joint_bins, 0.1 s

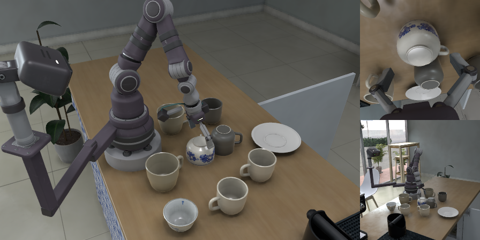R joints -45 25 -51 142 -30 9 -40, 196 51 73, 17 18 -97, -72 69 0, 92. Camera 395 -651 654, -29 76 -58, 94 35 -1

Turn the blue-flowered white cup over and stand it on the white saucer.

140 144 134 133 116 107 118 254
